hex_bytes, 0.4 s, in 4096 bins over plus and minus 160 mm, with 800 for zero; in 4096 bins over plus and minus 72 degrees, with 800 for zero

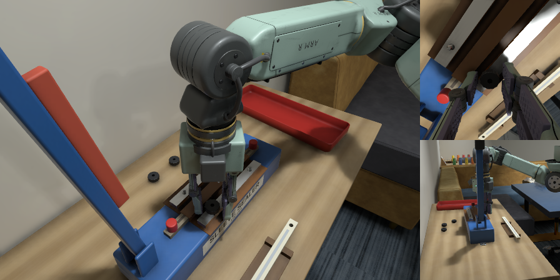R -2 368 288, 0 100 -1, 100 0 3, 33. Base. Camera 461, -1 63 77, 100 2 0

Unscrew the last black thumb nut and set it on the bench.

7FA7FB8097FE80CC13DDD800800800
